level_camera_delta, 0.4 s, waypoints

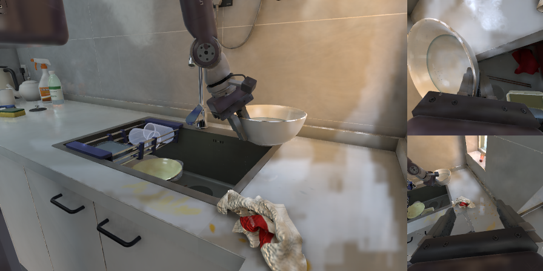R -52 -52 85, 71 50 50, 62 -10 -78, 94. L 105 190 569, 46 88 11, -80 47 -38, 15. Camera 1097, 0 33 95, 100 1 0

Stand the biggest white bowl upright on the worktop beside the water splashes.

R499500499500500500500 L583498458501512496485
